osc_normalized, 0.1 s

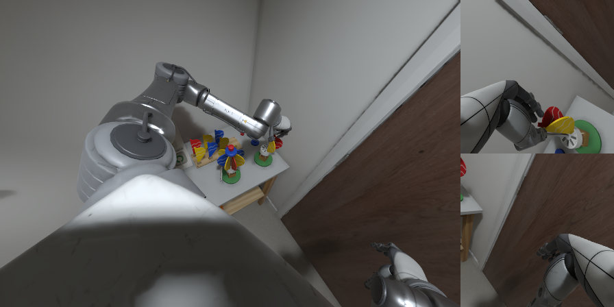R 409 -265 1020, 0 0 -100, 100 0 0, 104, tips 9 -10 133, 25 112 135, 7 113 135, -11 113 131. L 627 243 1053, 16 30 -94, -85 53 2, 19, tips 16 -33 134, 25 -69 135, 6 -68 135, -11 -43 71. Base. Head 43 54. Camera 108 50 1603, 43 41 -81, 69 -73 0

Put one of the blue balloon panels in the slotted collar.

[0.000, 0.000, 0.000, 0.000, 0.000, 0.000, -1.00, 0.000, 0.000, 0.000, 0.000, 0.000, 0.000, 0.000, 0.000, 0.000, 0.000, 0.000, 0.000, -0.029, 0.148, -0.028, -0.017, 0.015, 0.171, 0.63, 0.000, 0.000, 0.000, 0.000, 0.002, -0.006, 0.000, 0.000, 0.000, 0.000, 0.000, 0.000, 0.000, 0.000, 0.000, 0.000, 0.000]
